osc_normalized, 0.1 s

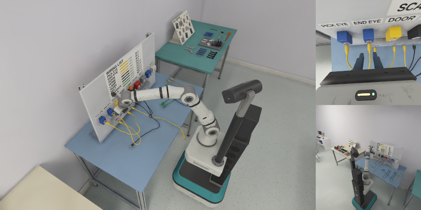R 658 315 253, 47 1 -88, 1 -100 0, 27. Base. Camera -20 948 1254, 34 -60 -72, -87 -49 0

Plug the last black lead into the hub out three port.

[-0.025, -0.165, -0.010, 0.000, -0.001, 0.018, 0.51, 0.000, 0.000, 0.000]
